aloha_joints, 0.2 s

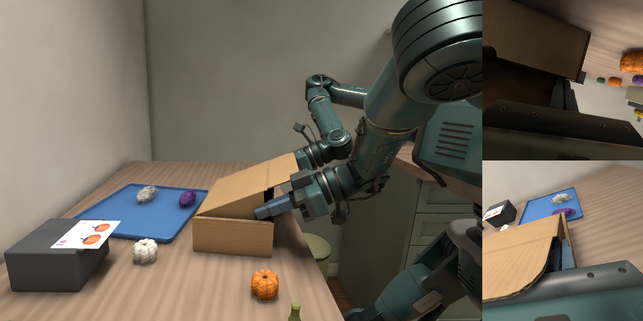R joints 102 32 -122 132 -161 86 120, 479 -109 99, 89 0 -45, -2 -100 -5, 2. L joints 113 24 -134 132 -159 82 134, 482 111 95, 90 0 -44, -3 100 -7, 1. Torso joints 361. Base. Camera 476 634 337, 9 -96 -26, -99 -10 2
[1.969, 0.425, -2.334, 2.297, -2.775, 1.429, 2.333, 0.01, 1.785, 0.558, -2.121, 2.306, -2.815, 1.505, 2.096, 0.02, 0.361, 0.000, 0.000, 0.000]

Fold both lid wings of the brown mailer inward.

[1.975, 0.427, -2.326, 2.289, -2.745, 1.424, 2.320, 0.38, 1.789, 0.571, -2.121, 2.311, -2.812, 1.486, 2.089, 0.36, 0.361, 0.000, 0.000, 0.000]
